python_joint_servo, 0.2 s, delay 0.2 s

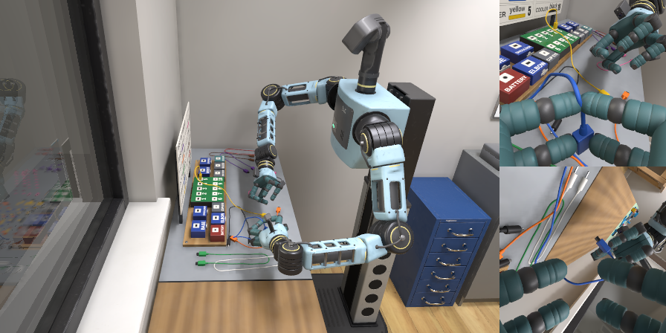R joints 77 28 -113 106 106 0 -73, 383 127 134, 8 91 -41, -55 38 74, 20, tips 19 -18 109, 19 18 109, -19 18 109, -19 -18 109. L joints -11 33 16 96 -69 87 -160, 401 252 137, 23 -95 -22, -91 -29 28, 0, tips 19 5 109, 19 -7 109, -19 -12 107, -19 13 108. Torso joints 739. Base. Camera 524 1174 854, -7 -87 -48, -100 6 4
right.servo_j([1.344, 0.497, -1.980, 1.859, 1.844, -0.003, -1.266])
right.gripper.move(0.020)
right.move_thumb(0.019, -0.018, 0.109)
right.move_index(0.019, 0.018, 0.109)
right.move_middle(-0.019, 0.018, 0.109)
right.move_ring(-0.019, -0.018, 0.109)
left.servo_j([-0.200, 0.573, 0.277, 1.669, -1.199, 1.518, -2.799])
left.gripper.move(0.000)
left.move_thumb(0.019, 0.005, 0.109)
left.move_index(0.019, -0.007, 0.109)
left.move_middle(-0.019, -0.012, 0.107)
left.move_ring(-0.019, 0.013, 0.108)
torso.move(0.739)
base.move(0.000, 0.000, 0.000)

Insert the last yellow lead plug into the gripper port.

right.servo_j([1.525, 0.286, -1.997, 1.751, 1.738, -0.689, -2.213])
right.gripper.move(0.021)
right.move_middle(-0.019, 0.018, 0.110)
right.move_ring(-0.019, -0.019, 0.109)
left.move_thumb(0.019, -0.004, 0.103)
left.move_index(0.019, 0.005, 0.100)
left.move_middle(-0.019, -0.003, 0.101)
left.move_ring(-0.019, 0.003, 0.102)
